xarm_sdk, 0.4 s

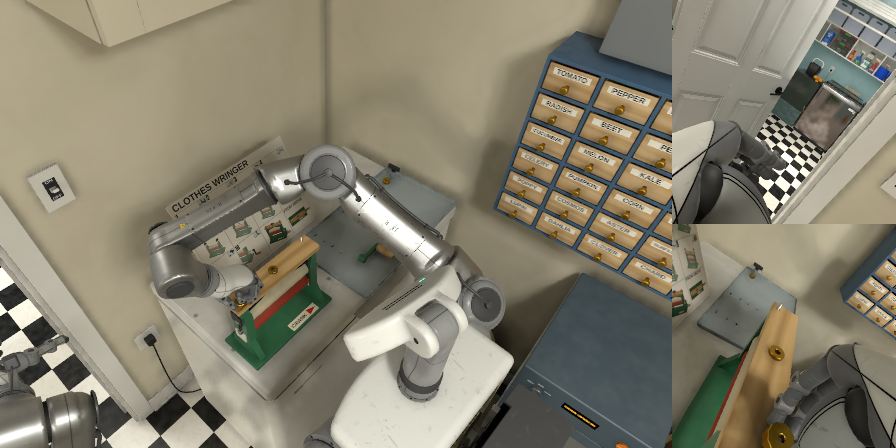R 483 63 247, -1 0 -100, -13 -99 0, 17, tips 16 35 133, 26 68 135, 6 68 134, -11 44 65. L 605 423 376, 62 -65 -44, -69 -72 7, 104, tips 9 10 133, 25 -112 135, 6 -113 135, -11 -113 131. Base. Camera -74 335 1124, 47 -49 -73, -71 -70 1
right.set_servo_cartesian([483.2, 63.3, 246.6, 179.8, 0.4, -7.6])
right.set_gripper_position(142)
right.move_thumb(16.0, 34.6, 133.3)
right.move_index(26.3, 68.2, 134.8)
right.move_middle(6.4, 67.9, 134.4)
right.move_ring(-10.7, 44.0, 64.7)
left.set_servo_cartesian([605.5, 422.7, 375.7, 170.8, -63.6, -35.8])
left.set_gripper_position(850)
left.move_thumb(8.8, 9.9, 133.1)
left.move_index(24.9, -112.4, 134.9)
left.move_middle(6.5, -112.6, 135.3)
left.move_ring(-11.4, -113.2, 131.3)
base.move(0.0, 0.0, 0.0)

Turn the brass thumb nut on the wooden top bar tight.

right.set_servo_cartesian([484.6, 60.8, 246.9, 179.7, 0.1, -57.6])
right.set_gripper_position(28)
right.move_thumb(15.9, 45.1, 130.4)
right.move_index(24.4, 62.5, 133.1)
right.move_middle(6.6, 63.2, 132.7)
right.move_ring(-10.8, 45.6, 60.7)
left.set_servo_cartesian([605.5, 421.8, 375.8, 171.0, -63.6, -36.0])
left.move_middle(6.5, -112.5, 135.3)
base.move(0.1, -0.1, 0.0)
